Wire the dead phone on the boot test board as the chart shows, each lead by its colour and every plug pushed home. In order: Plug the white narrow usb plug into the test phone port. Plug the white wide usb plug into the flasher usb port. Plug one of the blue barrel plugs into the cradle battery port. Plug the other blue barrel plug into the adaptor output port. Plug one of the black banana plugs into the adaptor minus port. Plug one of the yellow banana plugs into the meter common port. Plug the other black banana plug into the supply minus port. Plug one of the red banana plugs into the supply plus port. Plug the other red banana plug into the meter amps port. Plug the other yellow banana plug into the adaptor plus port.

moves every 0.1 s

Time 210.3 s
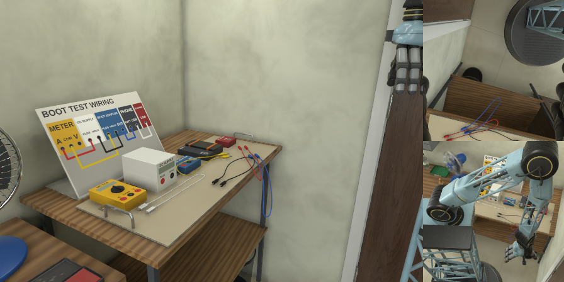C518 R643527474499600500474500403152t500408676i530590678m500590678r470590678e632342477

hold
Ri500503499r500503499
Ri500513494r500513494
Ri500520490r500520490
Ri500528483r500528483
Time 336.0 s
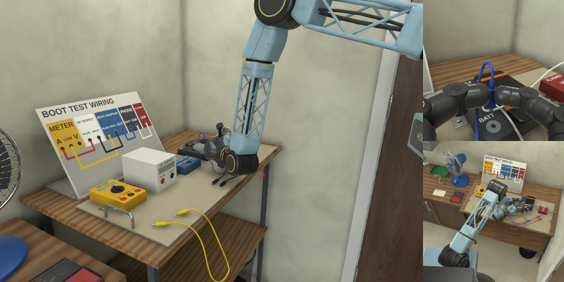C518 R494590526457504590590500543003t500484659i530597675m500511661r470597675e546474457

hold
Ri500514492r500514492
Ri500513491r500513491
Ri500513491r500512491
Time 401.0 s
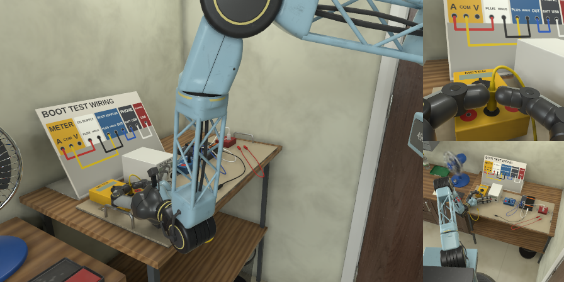C518 R443596437433502574574502567005t500484658i530623658m500512660r470624657e510481372

hold
hold
hold
Rt500498500i500500499m500505500r500500499
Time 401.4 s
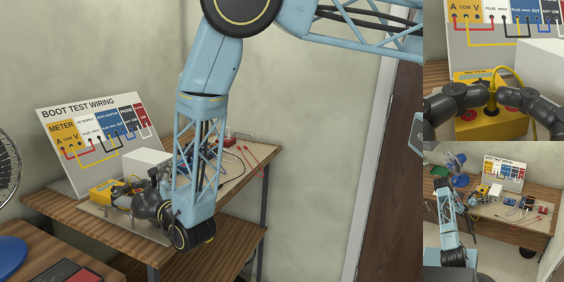C518 R443596437433502574574502567005t500484658i530626656m500512660r470625656e510481372

Rt500496500m500507500
Rt500496499m500508499r500501499
Ri500502498m500504500r500504496
Rt500499500i500503497m500501500
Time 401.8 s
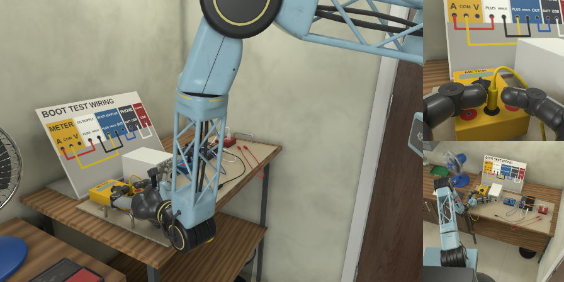C518 R443596437433502574574502567015t500480658i530621660m500519660r470622659e510481372

Ri500503497m500499500r500504497
Ri500503497m500499500
Ri500503497r500502498
R501498500500501500500i500503497
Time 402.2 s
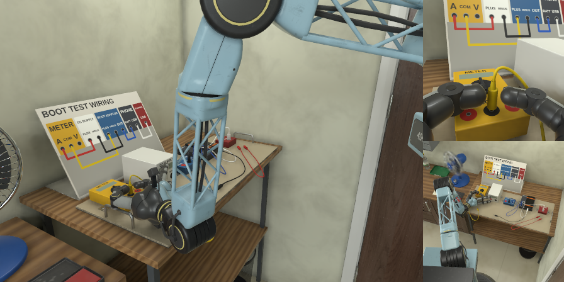C518 R443596437433502574574502567015t500480658i530619662m500518660r470625657e510481372

R501495500500502500500i500503497
R501493500500502500500i500506495
R500492499500503500500
R500494499i500508493
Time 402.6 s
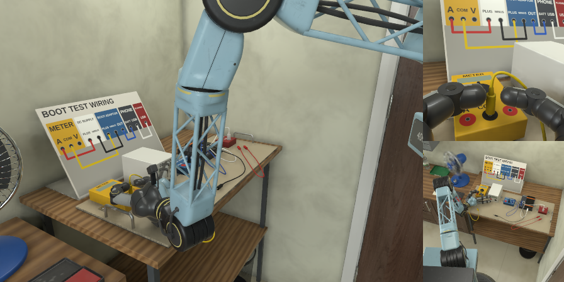C518 R444594437435502576576502565015t500480658i530620661m500518660r470625657e511479371

Ri500503497
hold
hold
hold
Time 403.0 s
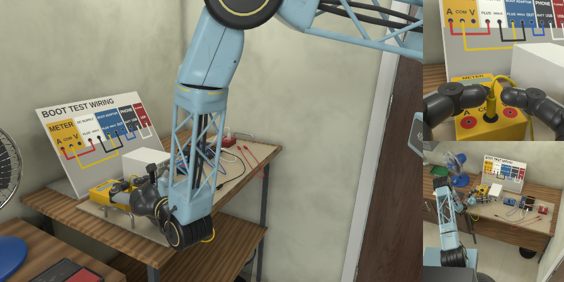C518 R443593437436502577577502564015t500480658i530624657m500518660r470625657e511478371

hold
Rt500503500m500497500
Rt500505500m500496500
Rm500495500
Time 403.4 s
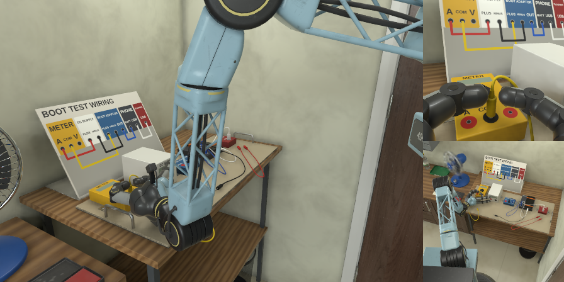C518 R443593437436502577577502564009t500483658i530624657m500515660r470625657e511478371

Rt500504500m500495500
Rt500504500m500495500
Rt500504500m500495500
Rt500499500m500495500
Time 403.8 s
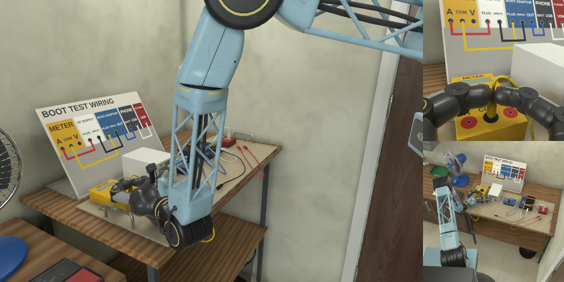C518 R443593437436502577577502564001t500486658i530624657m500510660r470625657e511478371

Rt500502499m500497499r500499501
Rt500502498i500496503m500496498r500495504
Rt500504498i500494505m500496498r500494505
Rt500504498i500493506m500496497r500493506
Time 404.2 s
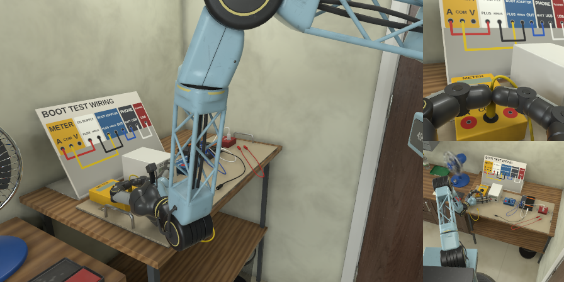C518 R443593437436502577577502564000t500486658i530620660m500508660r470620660e511478371

Rt500504498i500493505m500495497r500492506
Rt500505498i500492506m500494497r500492506
Ri500492506m500493496r500492506
Rt500506497i500492505m500492495r500492505
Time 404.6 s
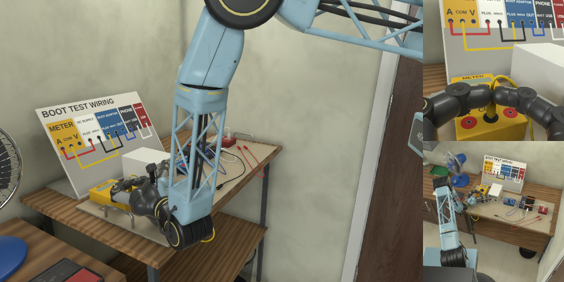C518 R443593437436502577577502564000t500487658i530613666m500509660r470612667e511478371

Ri500492505m500491495r500492505
Rt500506496i500492505m500490494r500494504
Rt500507496i500492505m500489493r500493504
Ri500492504r500494503
